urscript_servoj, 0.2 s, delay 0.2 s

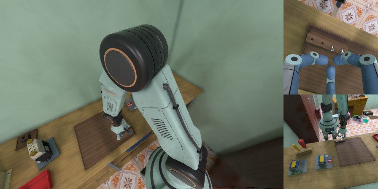R joints -23 23 134 -11 19 -50, 322 129 114, 1 -3 -100, 13 99 -3, 13, tips 0 -14 133, 12 7 133, -13 8 132. Torso joints 316. Base. Camera 34 164 768, 55 -39 -73, -58 -82 0
servoj([-0.3968, 0.4059, 2.3314, -0.1949, 0.3362, -0.8653])
rq_move(232)
set_thumb([0.000, -0.014, 0.133])
set_index([0.012, 0.007, 0.133])
set_middle([-0.013, 0.008, 0.132])
set_torso([0.316])
set_base([0.000, 0.000, 0.0000])

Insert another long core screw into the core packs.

servoj([-0.3843, 0.4061, 2.3359, -0.0856, 0.3303, -0.9441])
rq_move(231)
set_thumb([0.000, -0.015, 0.133])
